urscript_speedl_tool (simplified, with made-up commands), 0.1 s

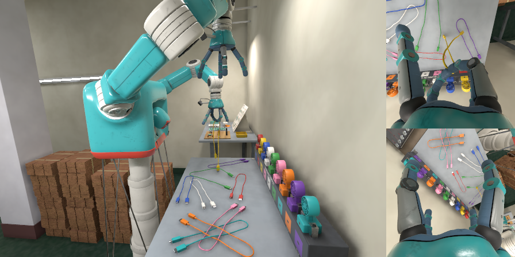R 96 -45 654, 0 100 0, 5 0 100, 126, tips 0 -73 123, 72 0 123, 0 72 123, -72 0 123. L 120 180 1074, 1 100 0, -49 0 87, 0, tips 0 3 111, 85 0 118, 0 -6 111, -76 0 122. Base. Camera 465, -1 19 98, 100 5 0

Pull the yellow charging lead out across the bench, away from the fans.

right: speedl(in_tool([0.000, 0.000, 0.000, 0.00, 0.00, 0.00]), a=5)
right: rq_move(0)
right: set_thumb([0.000, 0.000, 0.000])
right: set_index([0.000, 0.000, 0.000])
right: set_middle([0.000, 0.000, 0.000])
right: set_ring([0.000, 0.000, 0.000])
left: speedl(in_tool([0.062, -0.076, -0.150, 0.00, 0.00, 0.00]), a=5)
left: rq_move(255)
left: set_thumb([0.000, 0.000, 0.000])
left: set_index([0.000, 0.000, 0.000])
left: set_middle([0.000, 0.000, 0.000])
left: set_ring([0.000, 0.000, 0.000])
set_base([0.000, 0.000, 0.00])
